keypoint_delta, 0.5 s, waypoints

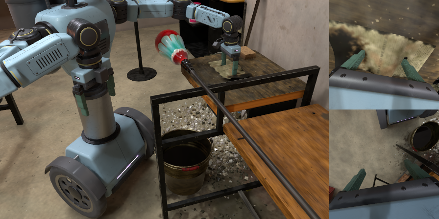R -223 431 696, 0 100 0, 50 0 87, 110. L 277 596 1216, 0 100 -1, -26 1 97, 104. Camera 1230, -3 56 83, 100 6 0

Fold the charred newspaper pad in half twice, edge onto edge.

R500500500500500500500500500 L499500500500500504504499495
